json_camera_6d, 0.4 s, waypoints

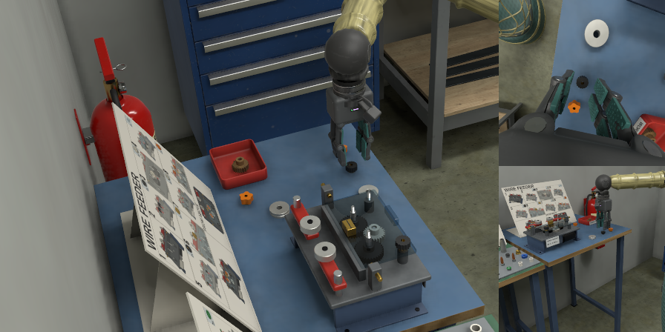R 210 -34 1573, 11 78 61, -96 24 -14, 38. Camera 1009, -11 -79 -61
{"arm": {"position": [0.210, -0.034, 1.573], "rotation": [0.257, 0.571, -0.780, -0.960, 0.242, -0.139], "gripper": 0.038}}

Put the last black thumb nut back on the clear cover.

{"arm": {"position": [0.212, -0.014, 1.588], "rotation": [0.255, 0.573, -0.779, -0.961, 0.240, -0.138], "gripper": 0.038}}
